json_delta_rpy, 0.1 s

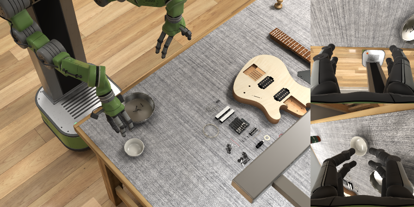R 700 -149 96, 51 0 -86, -86 0 -51, 31, tips 18 -24 147, 18 24 147, -18 24 147, -18 -24 147. L 570 238 193, 0 0 -100, 0 -100 0, 126, tips 18 74 147, 18 -74 147, -18 -74 147, -18 74 147. Camera 1434 -592 1523, -43 36 -83, 66 75 -2

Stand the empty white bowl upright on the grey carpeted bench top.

{"right": {"position": {"x": -1.6, "y": 0.1, "z": 10.7}, "grip": 0.36, "thumb": {"thumb_x": 0.0, "thumb_y": -5.5, "thumb_z": 0.0}, "index": {"index_x": 0.0, "index_y": 5.4, "index_z": 0.0}, "middle": {"middle_x": 0.0, "middle_y": 5.7, "middle_z": 0.1}, "ring": {"ring_x": 0.0, "ring_y": -5.4, "ring_z": 0.0}}}
